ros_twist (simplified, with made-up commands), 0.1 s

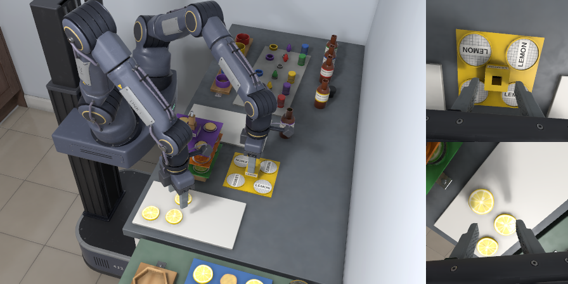R 349 -360 923, 0 0 -100, 74 -67 -1, 56. L 518 -157 907, 0 0 -100, 0 -100 0, 54. Camera 642 -1069 1876, -19 69 -70, 96 28 2

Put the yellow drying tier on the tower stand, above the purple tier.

right_twist: {linear: {x: 0.000, y: 0.000, z: 0.000}, angular: {x: 0.00, y: 0.00, z: 0.00}}
right_gripper: {position: 0.056}
left_twist: {linear: {x: 0.001, y: -0.005, z: -0.081}, angular: {x: 0.00, y: 0.00, z: 0.00}}
left_gripper: {position: 0.047}
